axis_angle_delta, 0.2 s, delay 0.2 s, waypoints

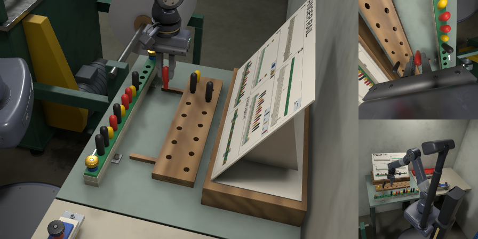R 521 41 128, 1 -1 -100, -92 40 -1, 17. Base. Camera 389 -804 745, 15 72 -67, 99 -16 4

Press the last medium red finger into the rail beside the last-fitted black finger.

position: -3.1 3.5 -0.5; rotation: -0.43 0.90 0.10 0.1; gripper: 0.9
base: 0.0 0.0 0.0
